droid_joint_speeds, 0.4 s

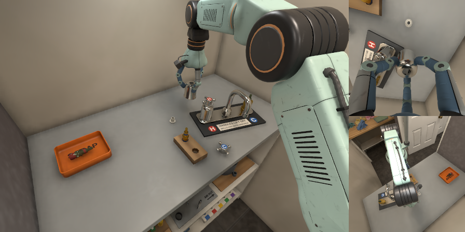R joints 19 32 56 4 81 0, 562 -191 141, 0 0 -100, 94 -33 0, 43, tips 0 -30 146, 25 14 146, -26 16 146. Torso joints 166. Base. Camera 122 237 490, 60 -48 -64, -59 -80 5

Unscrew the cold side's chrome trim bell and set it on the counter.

[-0.13, 0.14, 0.23, -0.02, -0.39, 0.95, 0.80, 0.000, 0.000, 0.000, 0.001, 0.004, 0.000, 0.000, 0.000, 0.000, 0.000, 0.000, 0.000, 0.000]
